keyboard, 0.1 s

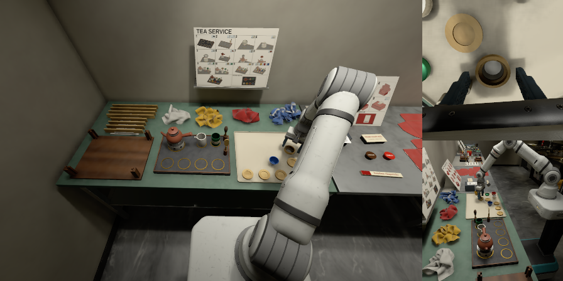R 441 756 564, 0 100 0, -85 0 53, 71. Base. Camera 806, 0 78 63, 100 0 0

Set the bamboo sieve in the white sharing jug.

> f3
